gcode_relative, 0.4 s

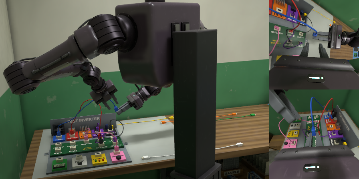R 395 -122 1008, 49 72 -50, 83 -56 1, 11. L 372 -60 1065, 15 -63 -77, -48 -72 50, 34. Base. Camera -612 840 1442, 66 -71 -23, -74 -67 -5

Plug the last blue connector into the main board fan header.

T1 G91 G1 X0.4 Y-0.3 Z0.0 A0.0 B0.0 C0.0 S0.0
T2 G91 G1 X21.6 Y-32.2 Z-24.3
